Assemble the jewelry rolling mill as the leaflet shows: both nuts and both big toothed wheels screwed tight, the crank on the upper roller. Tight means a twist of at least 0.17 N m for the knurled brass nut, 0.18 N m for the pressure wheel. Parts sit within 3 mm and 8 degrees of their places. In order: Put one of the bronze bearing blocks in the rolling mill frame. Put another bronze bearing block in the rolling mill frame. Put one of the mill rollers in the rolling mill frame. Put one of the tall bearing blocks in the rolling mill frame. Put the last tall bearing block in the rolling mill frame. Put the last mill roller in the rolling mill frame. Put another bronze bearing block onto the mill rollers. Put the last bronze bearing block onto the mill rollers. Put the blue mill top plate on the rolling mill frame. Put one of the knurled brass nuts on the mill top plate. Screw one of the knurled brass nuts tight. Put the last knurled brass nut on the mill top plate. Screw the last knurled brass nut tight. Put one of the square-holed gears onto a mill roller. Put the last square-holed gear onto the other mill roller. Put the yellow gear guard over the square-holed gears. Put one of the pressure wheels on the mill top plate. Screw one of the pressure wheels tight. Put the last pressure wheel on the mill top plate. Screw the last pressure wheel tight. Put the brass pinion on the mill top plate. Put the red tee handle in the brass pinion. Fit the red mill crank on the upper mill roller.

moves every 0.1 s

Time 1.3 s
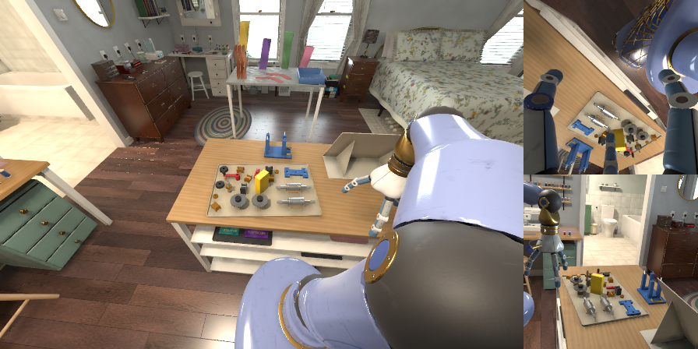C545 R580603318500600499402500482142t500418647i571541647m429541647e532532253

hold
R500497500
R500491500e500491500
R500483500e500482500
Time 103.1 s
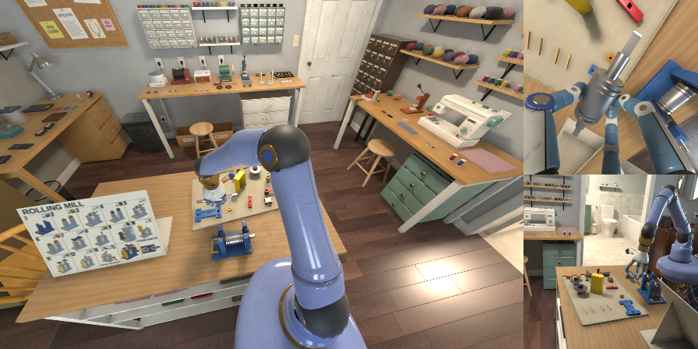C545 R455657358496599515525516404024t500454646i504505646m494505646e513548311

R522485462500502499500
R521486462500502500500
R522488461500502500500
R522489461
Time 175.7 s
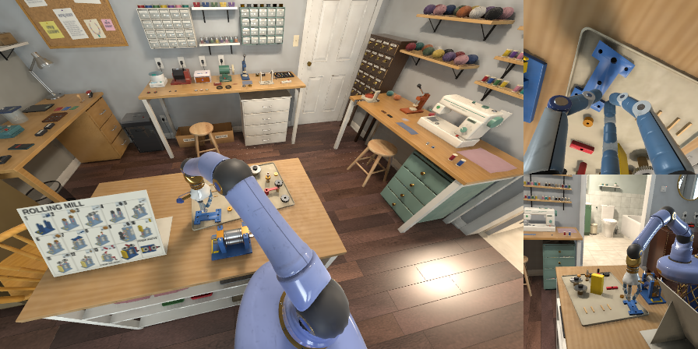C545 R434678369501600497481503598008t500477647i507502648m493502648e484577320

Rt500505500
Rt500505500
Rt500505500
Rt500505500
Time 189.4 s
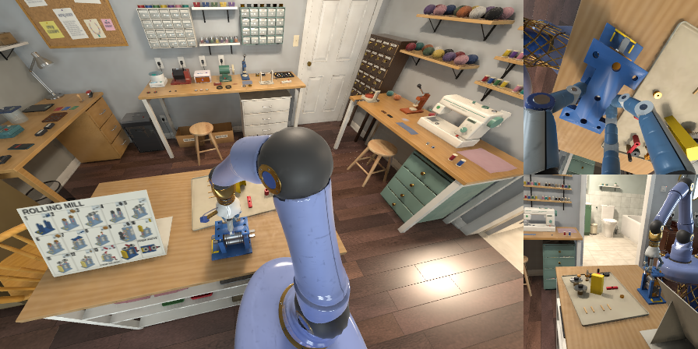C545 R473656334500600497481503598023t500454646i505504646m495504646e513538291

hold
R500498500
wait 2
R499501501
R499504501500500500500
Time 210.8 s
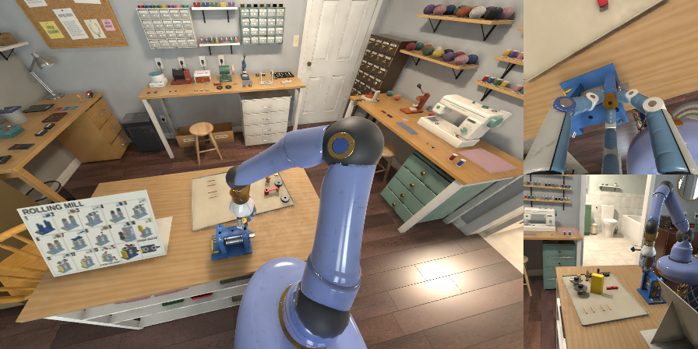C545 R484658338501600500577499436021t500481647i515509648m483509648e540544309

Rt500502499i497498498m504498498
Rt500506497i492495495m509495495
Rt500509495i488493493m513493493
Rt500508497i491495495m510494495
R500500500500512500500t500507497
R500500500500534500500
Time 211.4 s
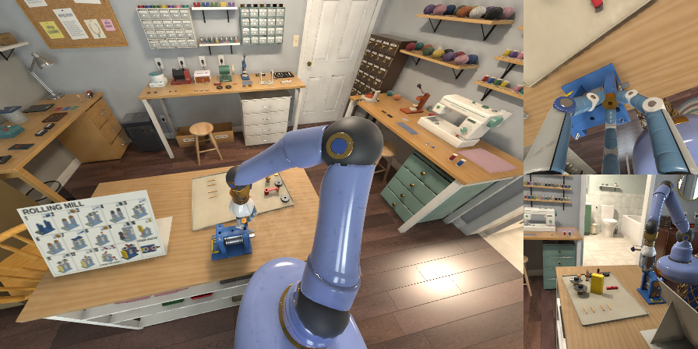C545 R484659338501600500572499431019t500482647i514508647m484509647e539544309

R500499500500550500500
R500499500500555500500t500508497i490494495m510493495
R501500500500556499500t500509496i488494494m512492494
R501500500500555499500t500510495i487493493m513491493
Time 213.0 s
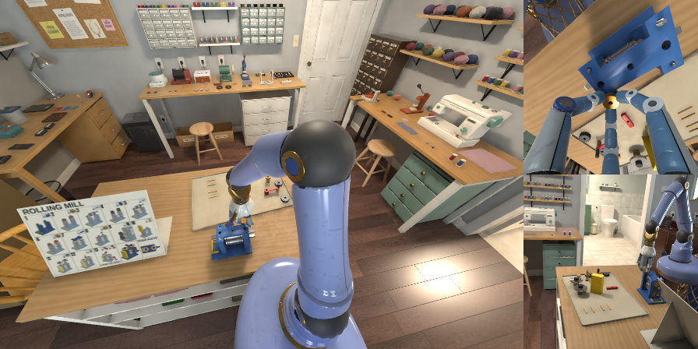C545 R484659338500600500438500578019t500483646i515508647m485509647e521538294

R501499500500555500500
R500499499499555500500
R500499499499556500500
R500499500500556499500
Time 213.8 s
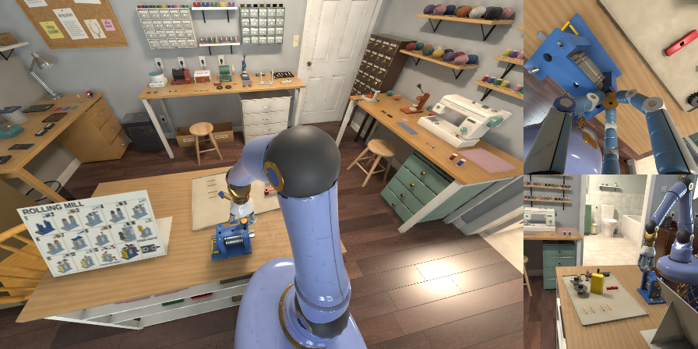C545 R484659338501600499589500545019t500482646i515508647m485509647e515538291

R500499500500556500500
R500499500500556500500
R500499500500543500500
R500499500500520499500
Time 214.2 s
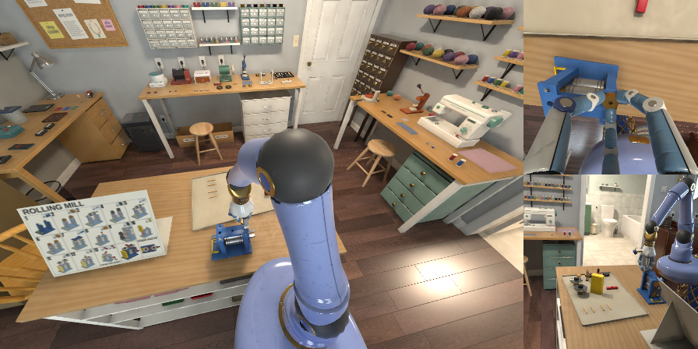C545 R484659338500600499598500478019t500482646i515508647m485509647e513538289

Ri486494493m511491493
hold
hold
hold
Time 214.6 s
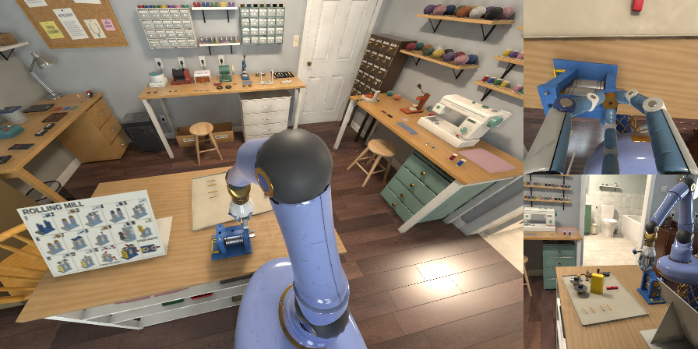C545 R484659338501600499597499477019t500482646i515508647m484508647e512538289

hold
hold
R500498500
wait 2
Rt500507497i490495495m509494495
Rt500503499i497498499m503498499
Rt500499500i501500500m499500500
Rt500499500i501501500m499500500
Rt500498500i501501500m499501500
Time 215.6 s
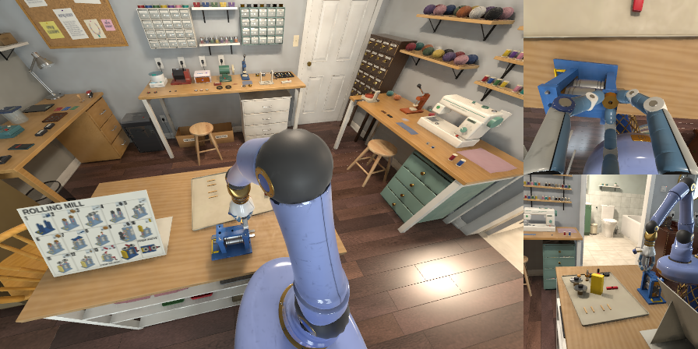C545 R484658338501600499597499477023t500480647i516510647m483509647e512538289

Rt500498499i502501499m498501499
Rt500494499i505503499m495503499
Rt500495500i505503500
hold
hold
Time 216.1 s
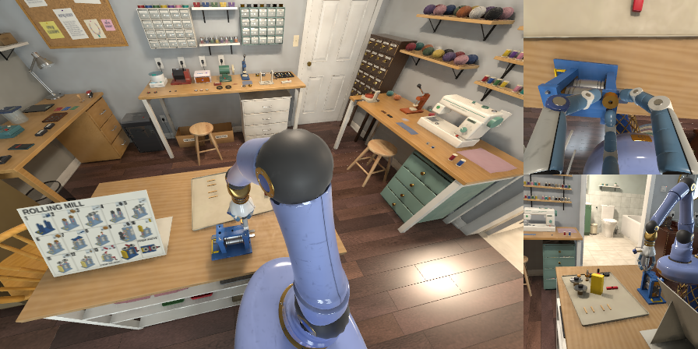C545 R484658338501600499597499477033t500475646i521512647m478512646e512538289

R500500500500497500500
R500500500500477501500m500501500
R500500500500456501500
R501499500500447500500
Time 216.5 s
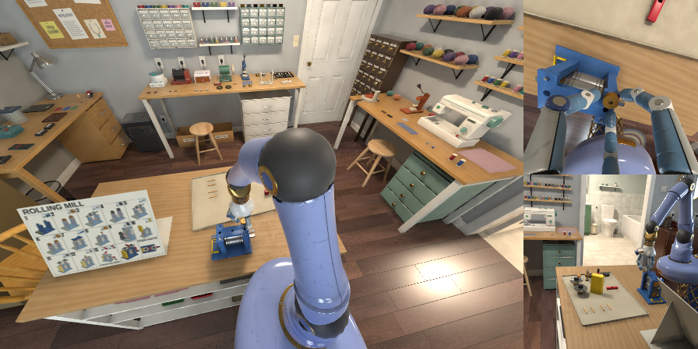C545 R484658338500600499599500510034t500475647i521512647m478513646e513538290

R501499500501445500500
R500500500500444500500
R500500500500445500500
R500500501500445500500
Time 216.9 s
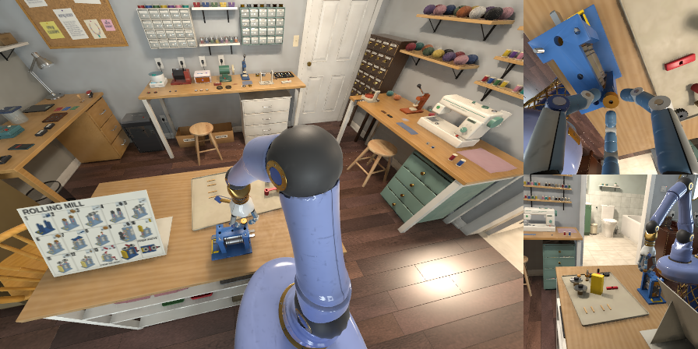C545 R484658338501600499567500574034t500475647i521513647m478513646e516538291

R500500500500445500500
R500500500500445500500
R500500500500445500500
R500500500499445500500
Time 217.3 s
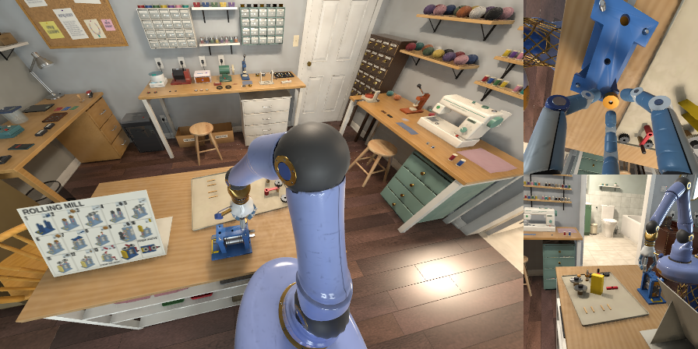C545 R484658338501600500481500598034t500475647i521513647m478513646e519538293

R500500500499444500500
R500500500500445501500
R501499500500445501500
R501499500500445500500
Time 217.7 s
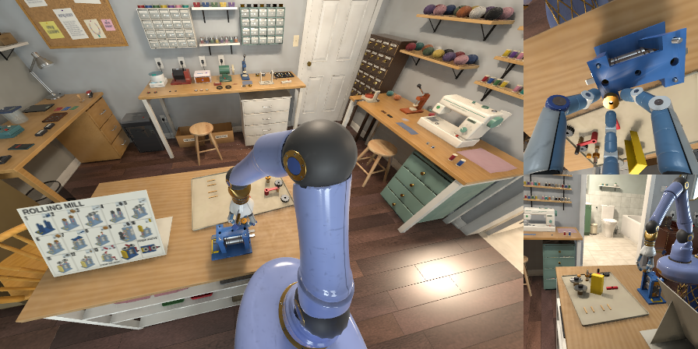C545 R484658338500600500414500552034t500475647i521513647m478513646e522538295

R500500500500445500500
R500500500500445500500e510502508
R500500500500444500500
R500500500500444500500
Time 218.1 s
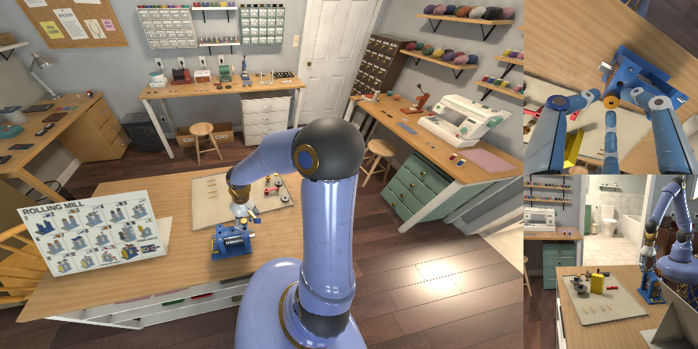C545 R484658338501600500402501482034t500475647i521513647m478513646e526539298

R500500500500445500500
R500500500500445500500
R500500500500445500500
R500500500500445501500
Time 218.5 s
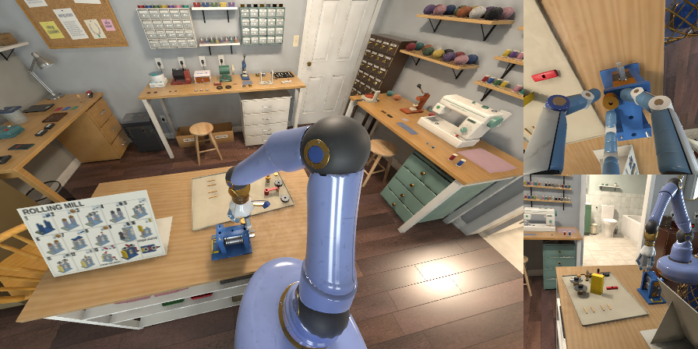C545 R484659338501600499456500410034t500475647i521513647m478513646e530540301

R500500500500445501500
R500500499500445500500
R500500500500444500500
R500500500500445500500
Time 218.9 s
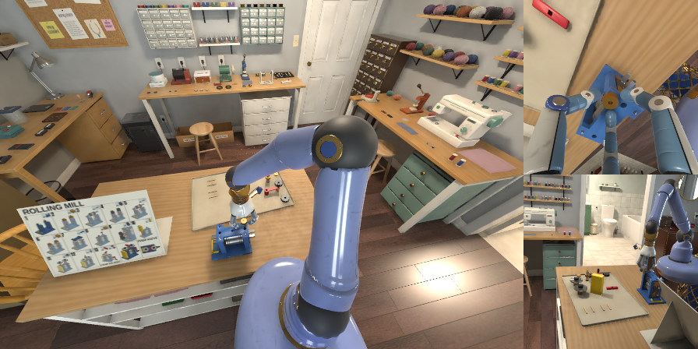C545 R484659338501600499537499407034t500475647i521513647m478513646e535542306

R501500500500449501500e519509513
R501500500500468501500
R500500500500488500500
hold
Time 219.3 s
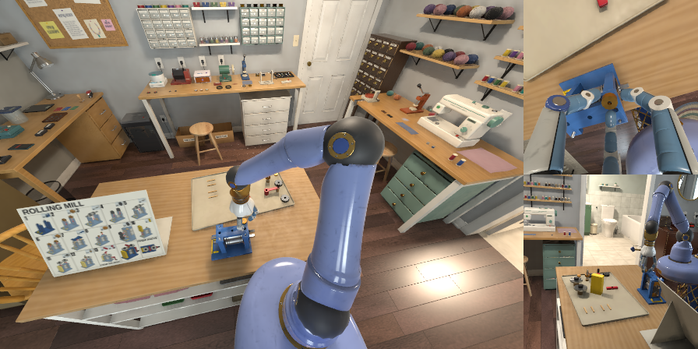C545 R484659338501600500577499437034t500475647i521513647m478513646e540544309

R500500500
Rt500503500i497498500m502499500
Rt500505500i495497500m504498500
Rt500505500
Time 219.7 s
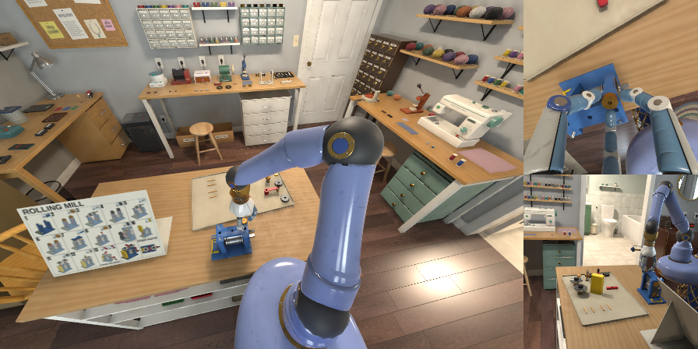C545 R484659338501600500577499436032t500476647i520512647m479513646e540545309

Rt500505500i495497500m504498500
Rt500505500i495497500m504497500
Rt500505500i495497500m504497500
Rt500499500i499499499m504497500
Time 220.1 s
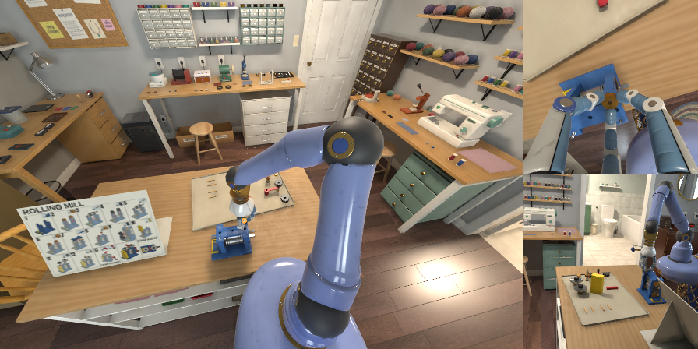C545 R484659338501600500577499436021t500481647i515509648m483510647e540544309

Rt500502499i497498498m501499499
Rt500506497i492495496m505497497
Rt500511496i487493494m509495495
R500499500500504500500t500509496i489494495m508496496
R500499500500523500500
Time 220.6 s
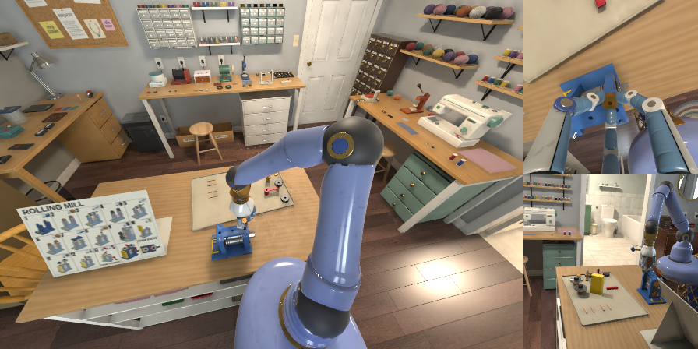C545 R484659338501600500573499431019t500482647i514508647m485509646e540544309

R500500499500544500500t500508497i490494495m508495496
R500499500500554500500m508494496
R500499500500556500500t500509496i488493494m509493495
R500500500500555500500t500510496i487492493m511493495
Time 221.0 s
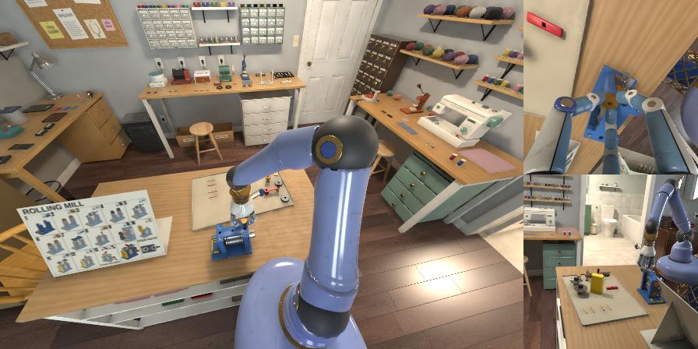C545 R484659338500600500502500400019t500483647i514508647m485510646e534541304

R500500500500555499500t500510495i486492492m511492494
R500499500500555499500
R500499500500555500500
R500499501500555500500i486492493
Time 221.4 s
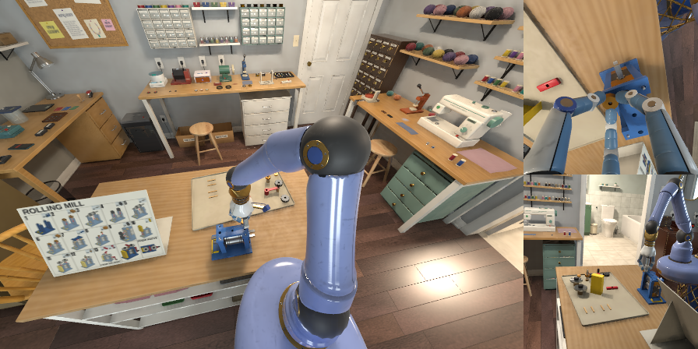C545 R484659338500600500427500431018t500483646i514509647m485510646e529539300

R500499501500555500500
R500499501500555500500
R500499501500555500500
R500499501500555499500
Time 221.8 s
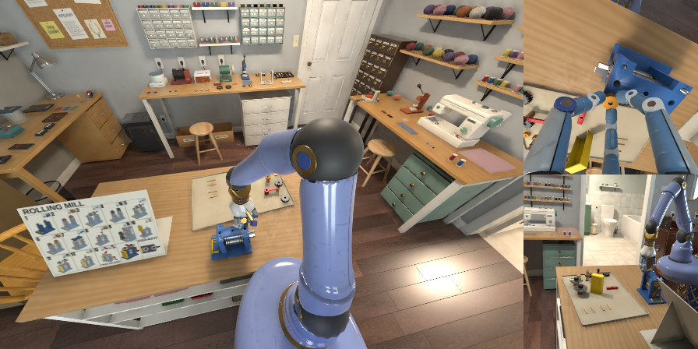C545 R484659338500600500400500497019t500483646i515509647m485510646e525538297

R501499501500555499500
R501499501500556500500
R501499500500555500500
R501499500500555500500
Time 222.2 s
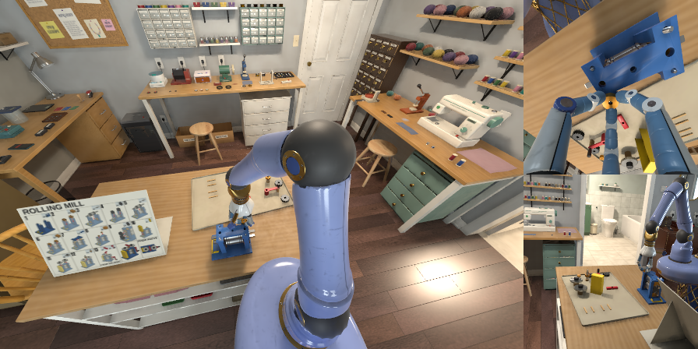C545 R484659338500600499438501578019t500483646i515508647m485510646e521538295

R501499500500555500500
R501499500500556500500
R501499500500555499500
R501499500500555499500
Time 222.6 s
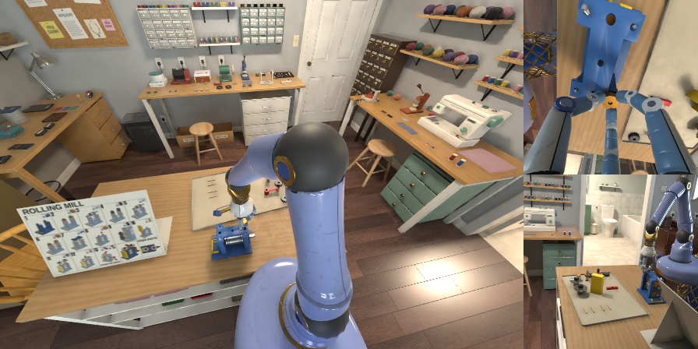C545 R484659338501600500506500600019t500483646i515508647m486510646e518538293

R501499500500556500500t500510496i485493492m509491494
R501499499500556500500
R501499499500555500500
R501499499500555500500
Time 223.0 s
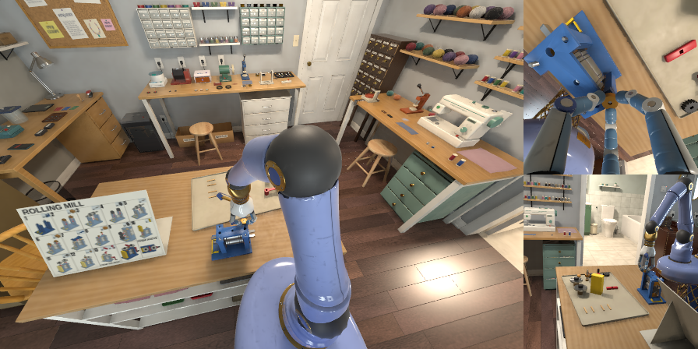C545 R484659338500600500584500554019t500482647i514508647m485509646e515538291

R501499499500555500500
R500499499500555500500
R500499499500551500500
R500499499500532500500
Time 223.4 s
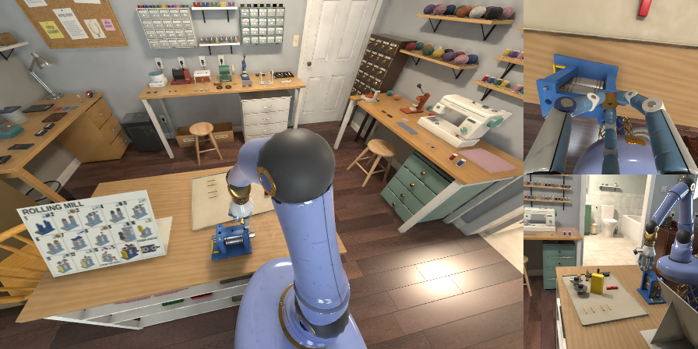C545 R484659338500600500598500481019t500482647i514509647m485509646e513538289

R500499499499511500500
hold
R500499499500500500500
hold
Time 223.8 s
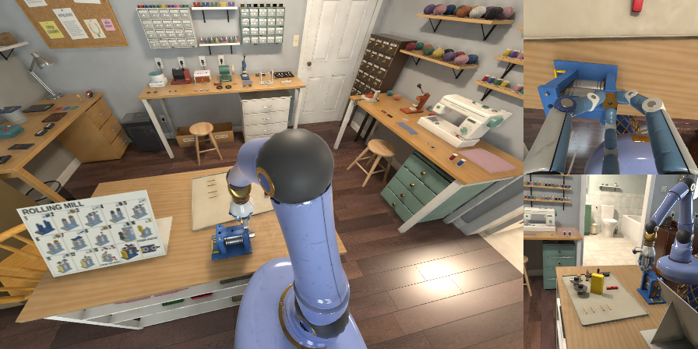C545 R484659338500600500597500476019t500482647i514509647m485509646e512538289

hold
Rt500508497i489494495m508494496
Rt500503499i496498499m503498499
Rt500499500i501500500m499500500
Rt500499500i501501500m499501500
Rt500498499i501501499m498501499
Rt500498499i501501499m498501499
R500500500t500494499i505504499m495503500
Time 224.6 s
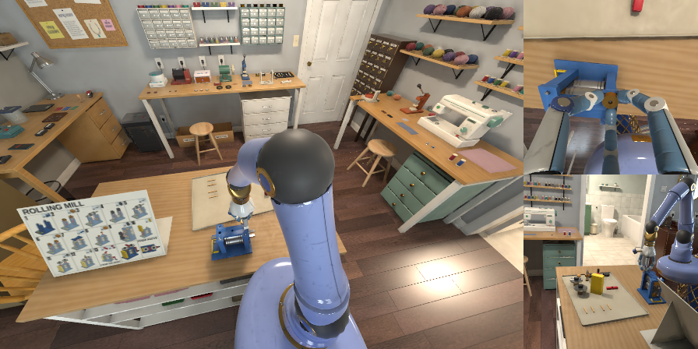C545 R484658338500600499597500477025t500479646i517510647m483510646e513538289

Rt500495500i507504499
Ri505503500
Ri502501500
R500499500500496500500
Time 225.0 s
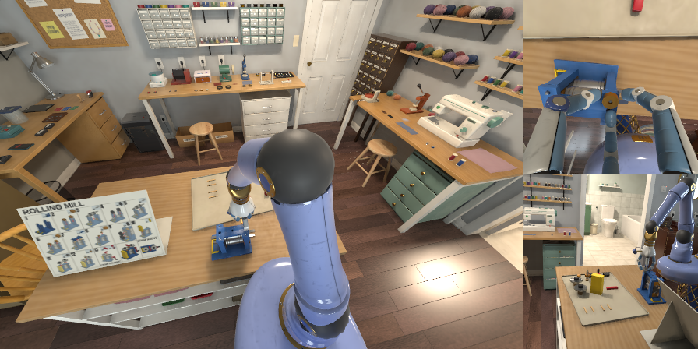C545 R484658338500600499597500477035t500475646i522513647m479513646e513538289

R500498500500478500500
R500497500500458500500
R500498500500449500500
R500499500500448500500
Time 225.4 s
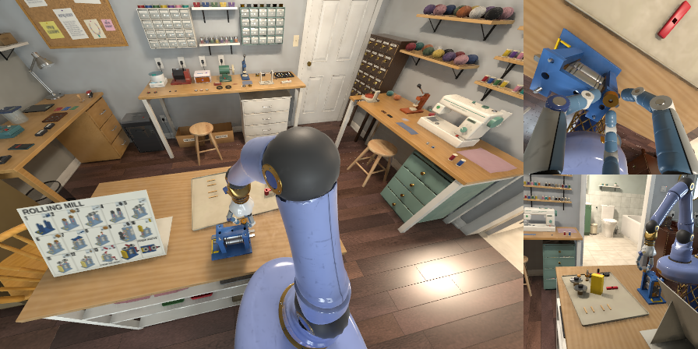C545 R484658338501600499596500528035t500475646i522513647m479513646e514537289

R501500500500447500500
R501500500500447500500
R501500500500448500500
R500500500500448501500
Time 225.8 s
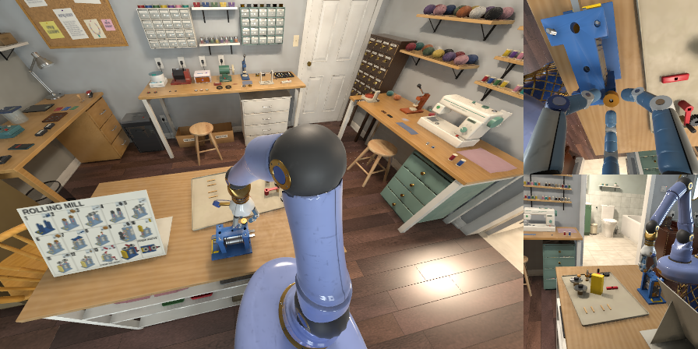C545 R484658338501600500547500588035t500475646i522513647m479513646e517537291

R500500501500447501500
R501500501500447500500
R501500500500447500500
R500500500500448500500
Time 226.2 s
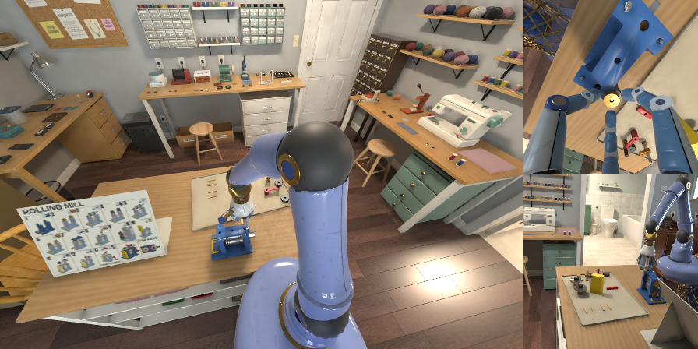C545 R485658338501600500460501592035t500475646i522513647m479513646e520537293

R500500501500448500500e509501507
R500500501500447500500
R500500501500447500500
R499500500500447500500
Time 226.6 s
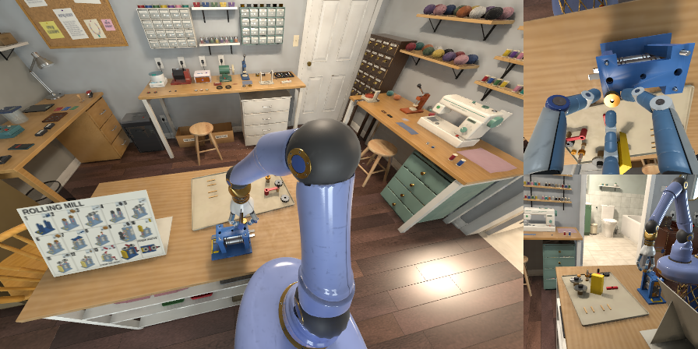C545 R484658338501600500411501545035t500475646i522513647m479513646e523538296

R499499500500447500500
R499499501500447500500
R499500500500447500500
R499500500500451500500
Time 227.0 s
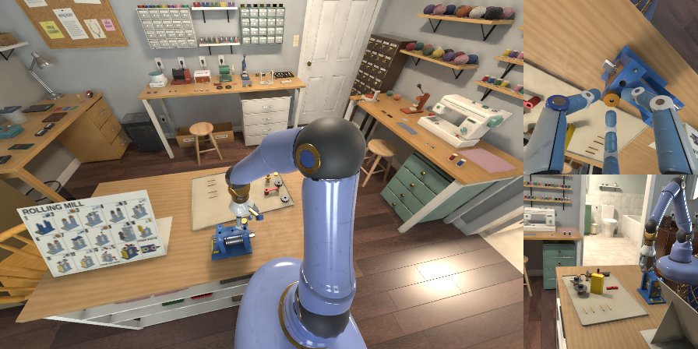C545 R484658339501600500409501459035t500475646i522513647m479513646e526539298

R500500500500469500500
R500500500
hold
hold
R500500500500500500500
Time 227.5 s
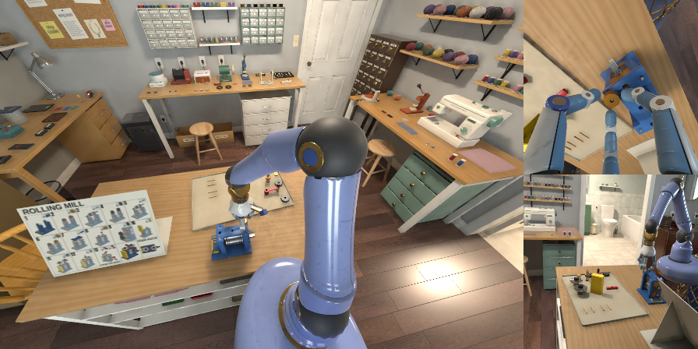C545 R484658339501600500418500443035t500475646i522513647m479513646e527539299

hold
Rt500505500i495497500m504497500
Rt500511500i490494500m509495500
Rt500512500i490494500m510494500
Rt500502499i497498498m502499499
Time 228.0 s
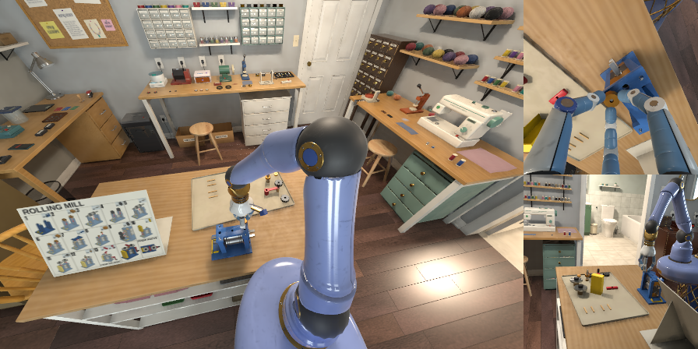C545 R484658339501600500418500443021t500482648i517511648m485509647e527539299

Rt500506495i488493492m508495494
Rt500515490i478487484m518489486
Rt500515492i480487487m517490489
Ri480488488m514492492
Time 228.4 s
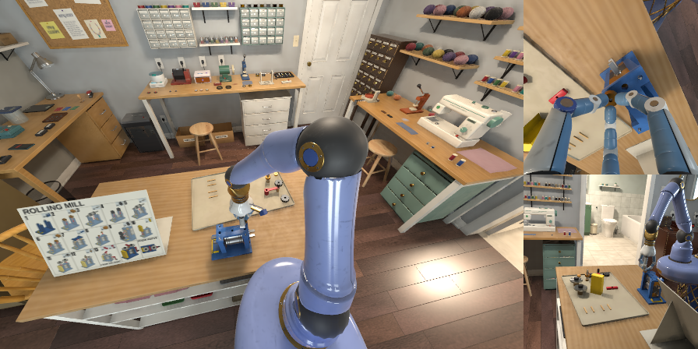C545 R484658339501600500418500443011t500487643i513508644m489506643e527539299

Rt500506497i486491492m511494493
Rt500507496i485491491m512493492
R501502501500513500500t500508496i484490491m513493492
R502504501500536500500t500509495i483490490m514492491
R502505501500553500500t500510495i482489489m515492490
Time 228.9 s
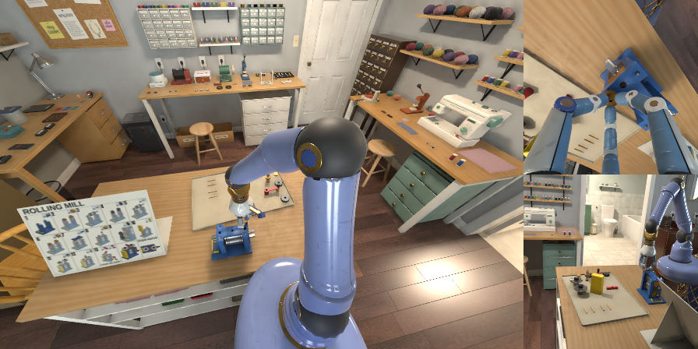C545 R484658339501600500410500456011t500487643i513508644m489506643e526539298

R502505501500558500500t500510494i481488488m516491489
R502505501500559500500
R502505500500559499500t500512493i480487486m518490488
R502505500500559499500t500513493i479487486m519490487
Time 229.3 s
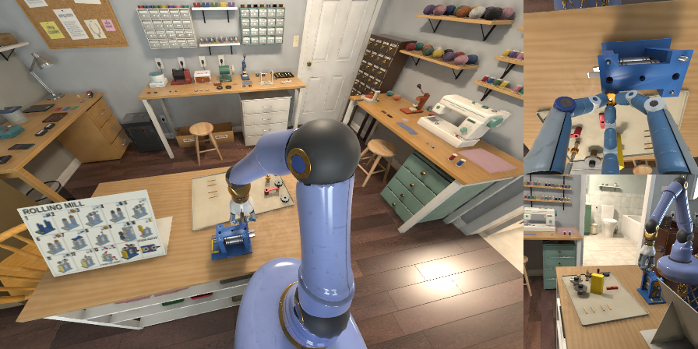C545 R484658339500600500412500548011t500487643i513508644m489506643e522538296

R502505499500559500500t500514492i478487484m520489486
R502505499500559500500
R502505499499559500500
R501505498499559499500
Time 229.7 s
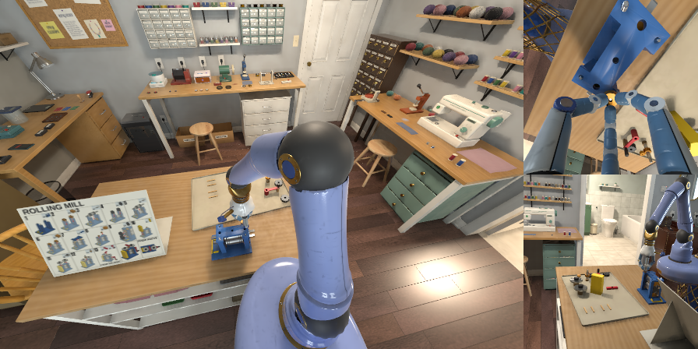C545 R484658338500600500481500598011t500487643i513508644m489506643e519537293

R501505498500559499500
R500505498500559499500
R500505498500559500500
R500505499499559500500
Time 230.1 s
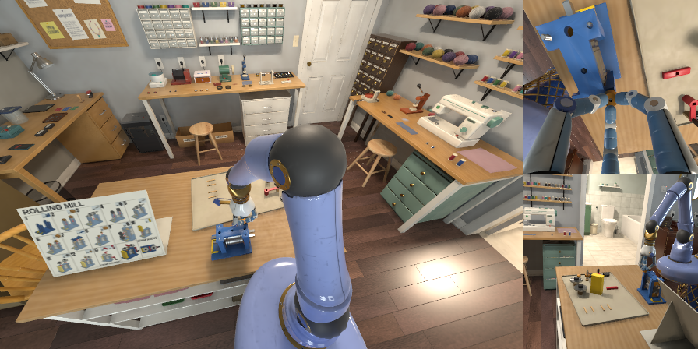C545 R484658338500600500563500578011t500487643i514508644m489506643e516537291

R499505499499559500500
R498505500500547499500
R499505500500523499500
R499505501
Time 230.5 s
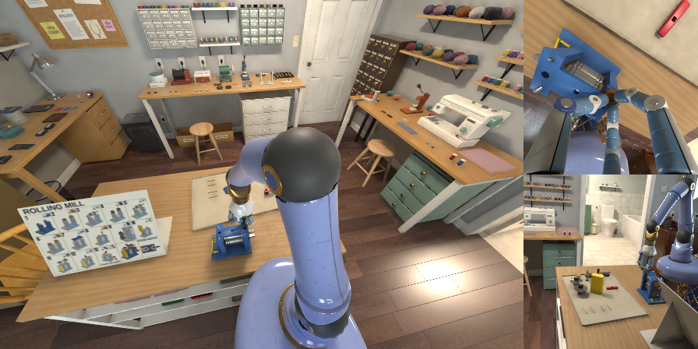C545 R484658338500600500596500527012t500488642i516505644m491509643e514537289

hold
hold
R499505502500509500500
R499505502500517500500
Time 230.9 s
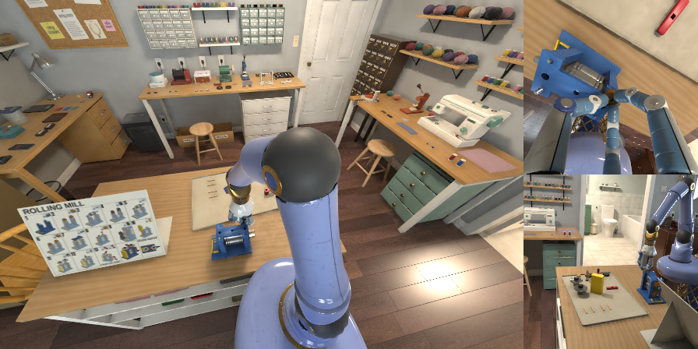C545 R484658338500600500598500521012t500488642i516504644m492509643e514537289

R499505502500513500500
R499505502499506499500
hold
hold
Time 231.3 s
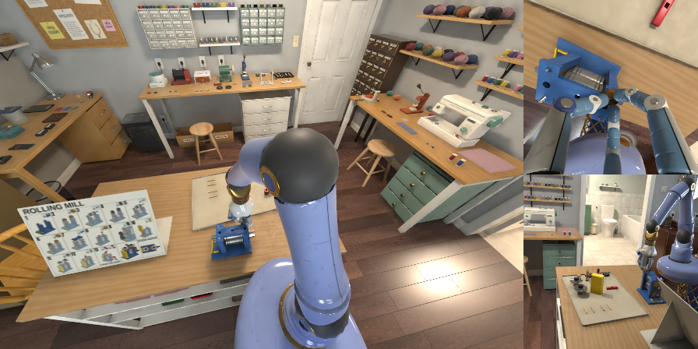C545 R484658337500600499599500511012t500488642i517504644m493510643e514537289

R500505502500510500500
R499505502500517500500
R499505503500513500500
R500505503
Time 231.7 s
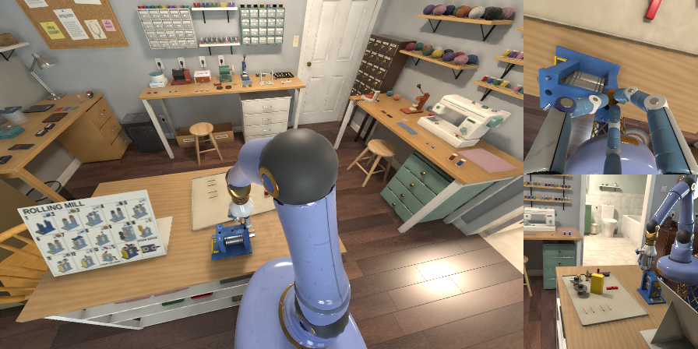C545 R484658338500600500600500496013t500488642i517503644m493511643e513537289

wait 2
Rt500511494i477491487m514488489
Rt500502499i488497495m504494496
Rt500491503i501504501m491502502
Rt500487504i506507503m486504504
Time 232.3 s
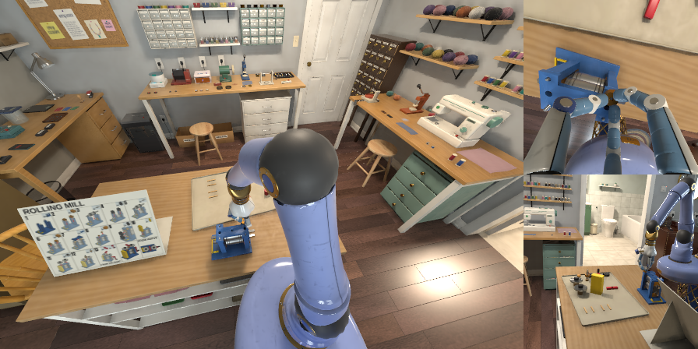C545 R484658338500600500600500495013t500487642i516503644m492511643e513537289

Rt500485505i508509503m485504504
Rt500484506i508510504m487502504
Rt500493502i502505501m495499501
Rt500501500i499502500
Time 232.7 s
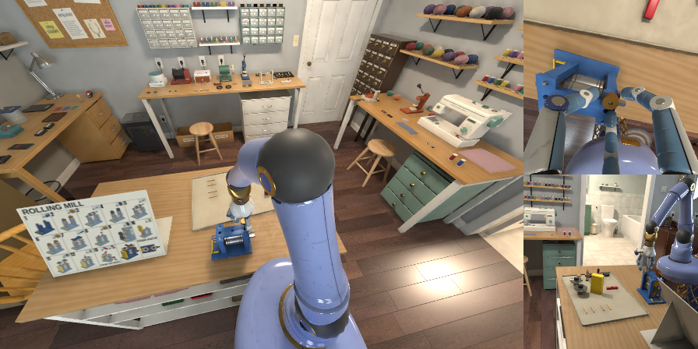C545 R484659338500600500600500494039t500471648i524513647m477514647e513538289

R500499499500489500500
R500497500500469500500
R501497500500454500500m501500500
R502498500500449500500
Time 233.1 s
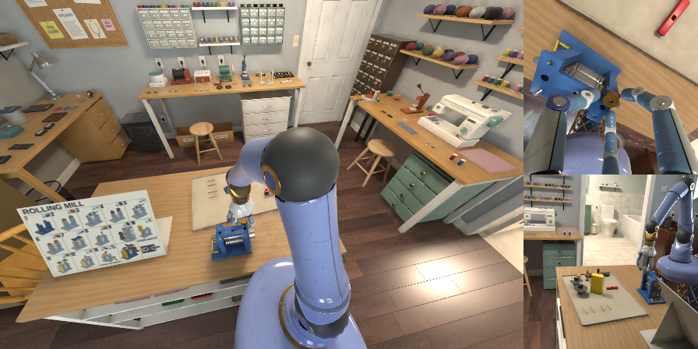C545 R484658338500600499594500534036t500474647i522513647m477513647e514537289

R501499499500461500500
R500500499500481500500
hold
hold
